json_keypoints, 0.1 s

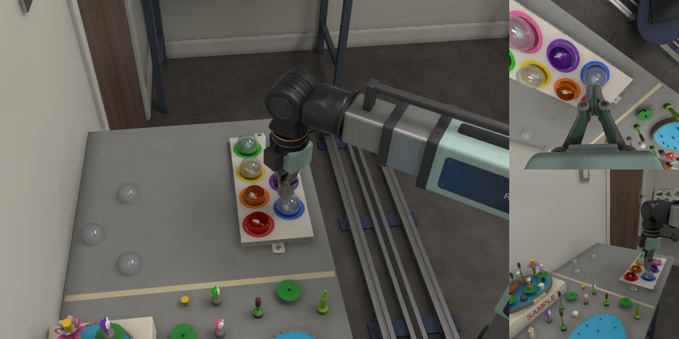R 160 -542 75, 0 -1 -100, 11 99 -1, 0. Base. Camera 720 -100 861, -51 -48 -72, -68 73 0
{"arm": {"points": [160.3, -541.4, 194.7, 159.0, -551.9, 74.8, 161.3, -532.1, 74.7]}, "base": [0.0, 0.0, 0.000]}

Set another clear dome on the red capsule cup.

{"arm": {"points": [213.3, -565.7, 198.9, 209.1, -596.0, 79.0, 217.1, -536.6, 78.7]}}
